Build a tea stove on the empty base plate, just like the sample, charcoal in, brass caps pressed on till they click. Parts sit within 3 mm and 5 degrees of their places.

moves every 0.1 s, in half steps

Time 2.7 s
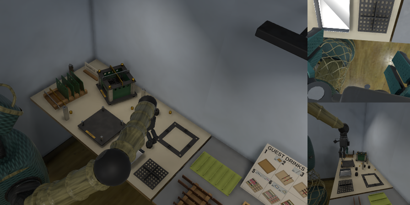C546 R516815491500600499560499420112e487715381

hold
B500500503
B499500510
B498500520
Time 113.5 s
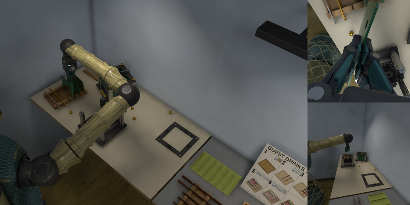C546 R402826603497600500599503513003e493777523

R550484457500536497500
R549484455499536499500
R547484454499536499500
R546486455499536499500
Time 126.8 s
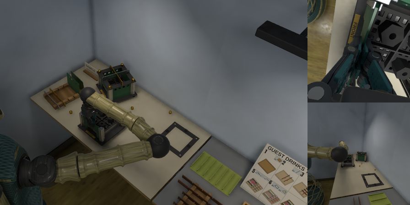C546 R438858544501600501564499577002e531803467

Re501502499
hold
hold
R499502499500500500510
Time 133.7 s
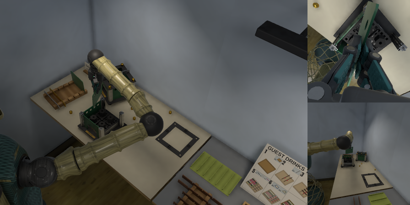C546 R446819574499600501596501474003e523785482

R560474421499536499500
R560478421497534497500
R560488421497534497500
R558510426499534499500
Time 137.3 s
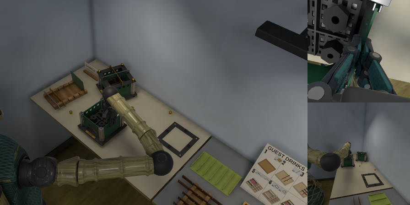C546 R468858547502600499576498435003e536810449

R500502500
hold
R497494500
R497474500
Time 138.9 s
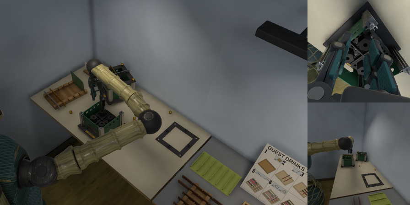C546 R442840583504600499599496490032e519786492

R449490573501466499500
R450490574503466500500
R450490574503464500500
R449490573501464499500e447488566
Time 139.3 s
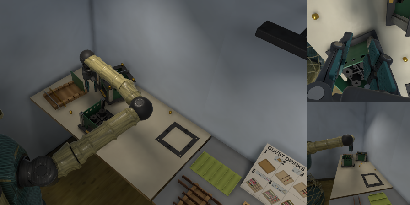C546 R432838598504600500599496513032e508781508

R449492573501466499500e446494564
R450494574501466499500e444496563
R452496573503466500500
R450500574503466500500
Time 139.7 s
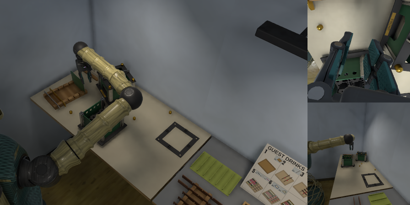C546 R419836616505600501591495542032e495779522

R450502574501466499500
R452508573503466497500e439506555
R454516567504468499500e444514549
R470526549503476500500e461516535
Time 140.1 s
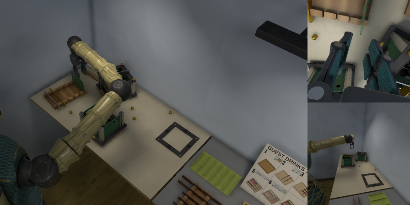C546 R408839632505600503577495563032e480780535

R483530529503486500500e481518520
R495520511e494512509
hold
hold
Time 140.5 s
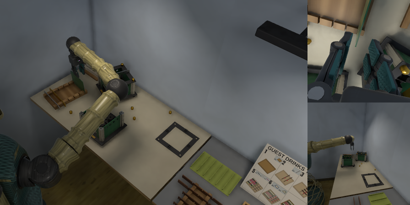C546 R406843635504600504573494568032e478783537

hold
hold
hold
R500500500
R503500500
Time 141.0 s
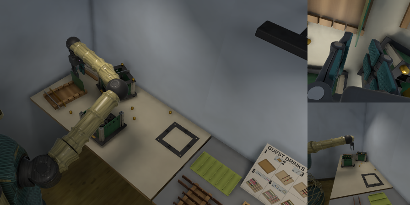C546 R406843635504600504573494568032e478783537

hold
hold
R497498500
R485508513500500500487
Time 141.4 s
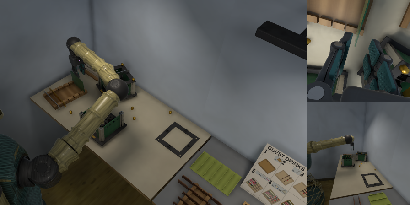C546 R406843636504600504573494568032e478783537

R465528533
R458554543499498499500
R471578536e462540533
R486576520
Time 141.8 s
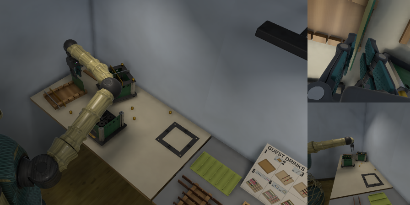C546 R399857643505600503572495569019e469788544

R496558507
R499532501
R497512500
hold
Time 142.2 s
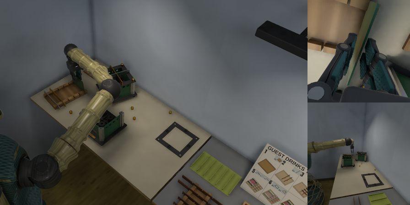C546 R398863644505600503572494569019e468791545

hold
R501500499500500500481
hold
R499500499
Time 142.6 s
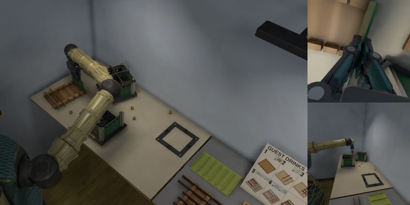C546 R399863644505600503572494569003e468791545

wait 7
R497500500
hold
hold
R497478500
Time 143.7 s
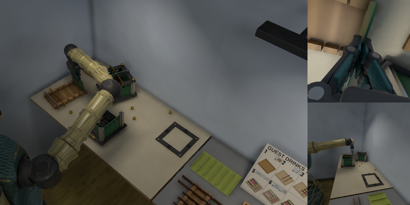C546 R398863644505600503573494568003e468791545

R499456499e500486497
R501430496e504478493
R508418489e511468486
R529424470
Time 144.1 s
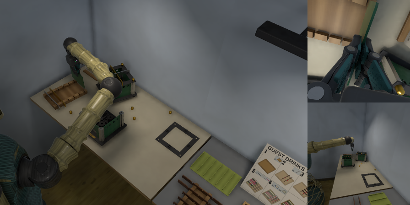C546 R399850643505600503572494569003e469786544

R552438447499498501500
R561446437499496501500
R563448435499496501500e571486444
R561450434e570492442
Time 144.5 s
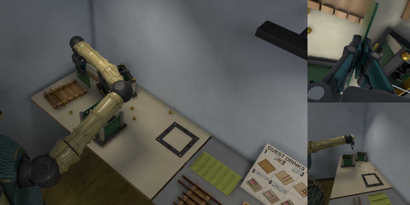C546 R414837629504600504571495570003e484781532

R563452433497496500500
R563452433496496501500
R563454433497498503500
R565454433499498501500e560498433
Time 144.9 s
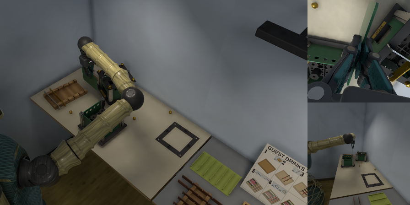C546 R428827615503600502570496572003e498778518

R565454430497496500500e558504431
R563456433497496500500e551506436
R561458434499496501500e550506434
R563462430e548512433
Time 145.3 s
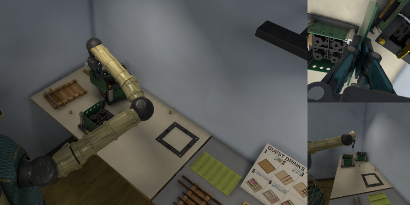C546 R443818600502600502567497574003e510780503

R565466427497498500500
R568476427497496500500
R567488428497496500500
R564514431497496500500
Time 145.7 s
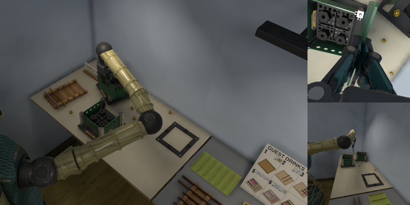C546 R458814584501600501566498575003e521784487

R556538440
R538556458499498501500
R518560479
R504538493
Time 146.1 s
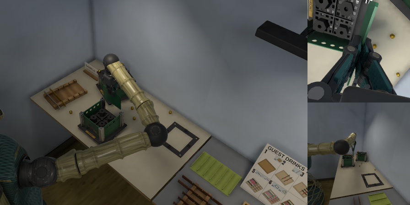C546 R466827577501600500565499576003e527792475

R500508497
hold
hold
hold
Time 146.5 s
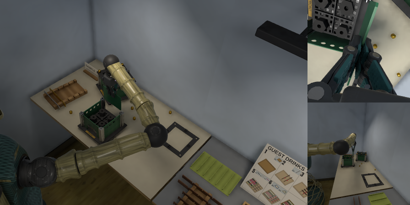C546 R466827577501600500565499576003e528792475

R496498501e499508507
Re499508507
hold
R497498497500500500500
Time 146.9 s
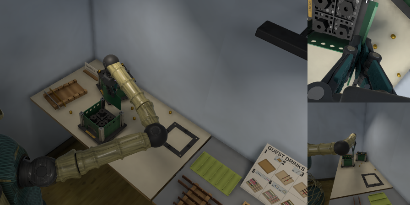C546 R466827577501600500565500576003e528793475

R494504497499500501500
R493510499
R496510499497500500500
R499508499
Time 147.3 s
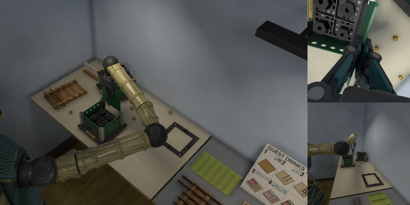C546 R465830577500600498565501576003e528794476

R499506499
R499510499
R499518499
R497532500
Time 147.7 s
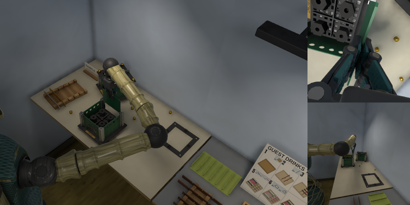C546 R465833577500600499565501576003e528795475

R497550500
R499562499
R500564497
R500562497
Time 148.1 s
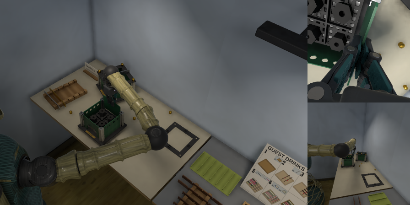C546 R465848577500600498565501576003e529798475

R499564499499500501500
R499552499
R499530499
R499510499
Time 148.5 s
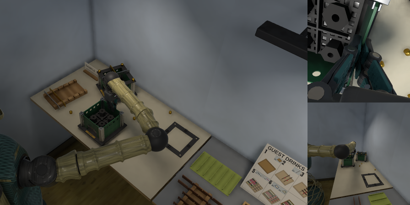C546 R465858577500600498565502576003e529800474

hold
hold
R497502500500500500510
R499502499500500500508
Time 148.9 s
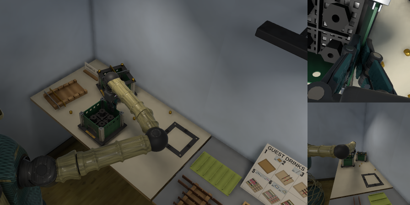C546 R465858577500600498565502576014e529800474

hold
hold
R497484500
R497460500e500498500
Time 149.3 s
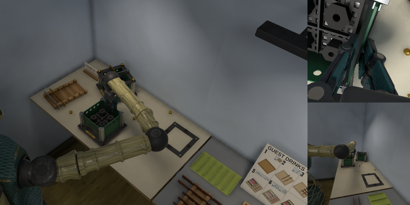C546 R465856577500600498565502576014e529800474

R506438497500500500536
R518422493
R542426485
R569452472
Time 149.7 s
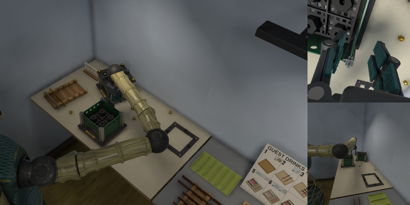C546 R472841574499600498565502576050e530798471

R590478465
R597496463
R596506465
R594512463
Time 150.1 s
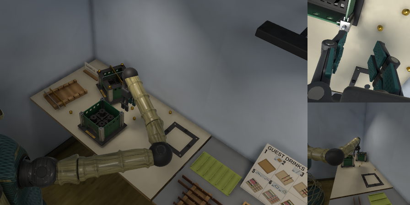C546 R494840566499600498565502576050e534805457

R593514462500500497500
R593518462
R596520462
R596522462501500499500
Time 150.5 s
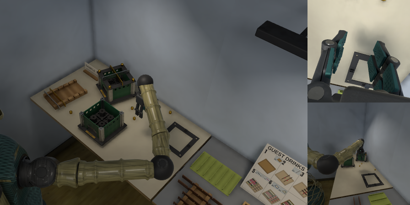C546 R515844558499600498565502576050e536813444

R591524463
R590524465
R589524466e501520462
R589524466e499516460
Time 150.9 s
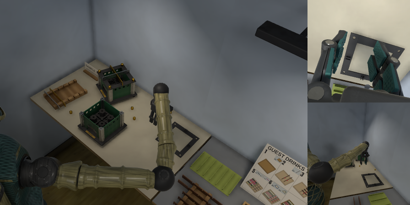C546 R537851551499600499565502576050e536819434

R587522465
R586522463
R583522463
R583522463501500496500
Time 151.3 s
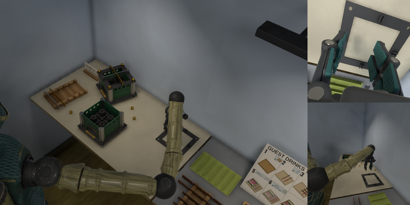C546 R558857543499600499565501576050e536822427

R582522465
R582524465
R582524465
R579526465
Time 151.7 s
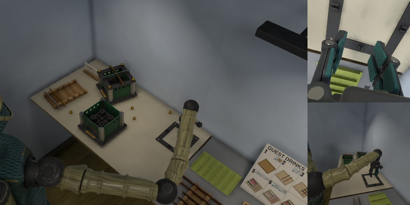C546 R579863535499600500565501576050e536825422

R565524471
R544522481
R520514491
R500502497
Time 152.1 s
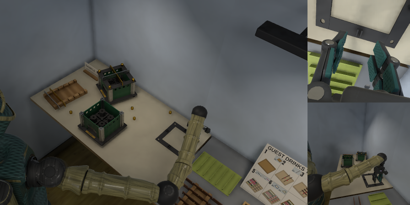C546 R589868531500600500565500576050e535826420

R492496500
hold
hold
R490498504
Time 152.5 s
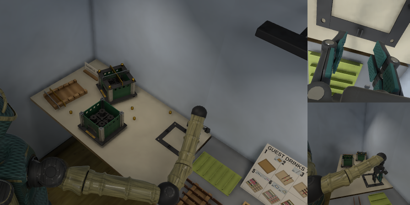C546 R588868531501600500565500576050e535826420

hold
R489500506
R487502507
R489502506
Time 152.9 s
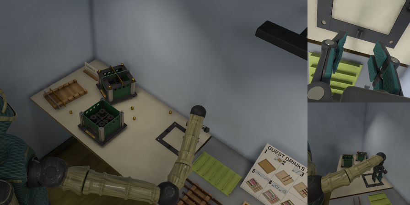C546 R587867532501600500565499576050e535826420

hold
hold
R494506503500498500485
R493526504
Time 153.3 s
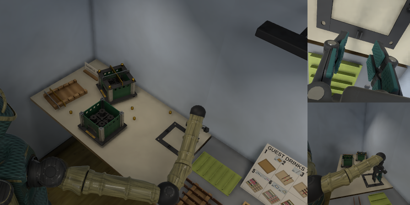C546 R587868532501600500564499576037e535826420

R493550502500498503500
R493560502
R494560500
R494546500
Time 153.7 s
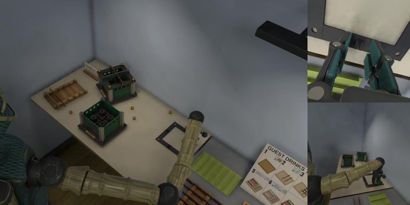C546 R587879532501600500564500577035e535827419

R494530500
R493514502
R493506502
hold
R493502502499498501465
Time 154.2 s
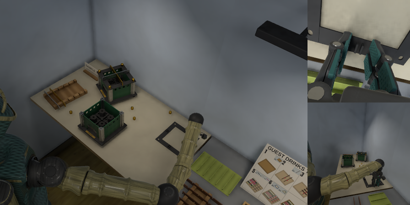C546 R587883532501600500564499577035e535827418

hold
hold
hold
hold
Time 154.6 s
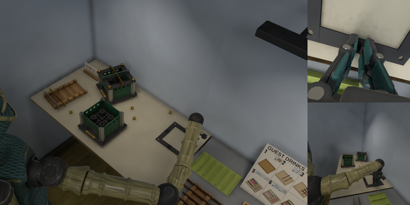C546 R587883532500600500564500577013e535827418

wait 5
R494504500
hold
hold
hold
R494506500e503498528
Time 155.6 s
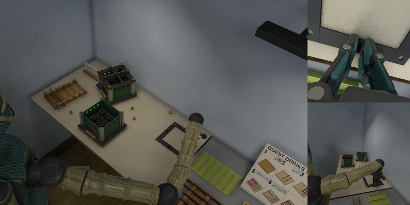C546 R587883532500600500564500577013e535827418

R496506499e503502528
Re502508527
R494506500
R493508504e502502527
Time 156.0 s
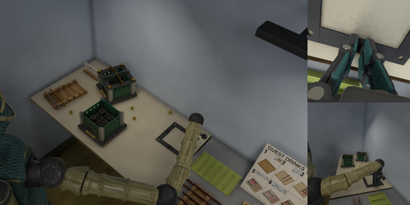C546 R587883532501600500564500577013e535830419

Re502506527
hold
R493508504e502506527
Re500510525
